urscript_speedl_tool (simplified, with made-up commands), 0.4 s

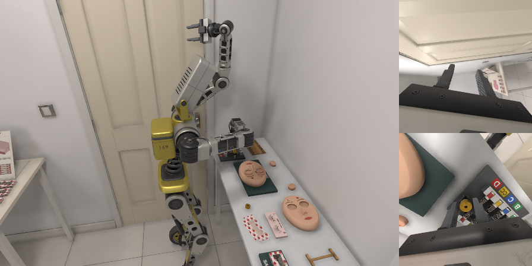R 204 894 1279, 0 100 0, -90 0 44, 34. L -59 175 1342, -89 15 43, -1 94 -33, 50. Base. Camera 960, -2 51 86, 100 3 0

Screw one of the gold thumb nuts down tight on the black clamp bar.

right: speedl(in_tool([0.000, 0.001, 0.001, 0.00, 0.00, -0.01]), a=5)
right: rq_move(204)
left: speedl(in_tool([0.000, 0.000, 0.000, 0.00, 0.00, 0.00]), a=5)
left: rq_move(139)
set_base([0.000, 0.000, 0.000])
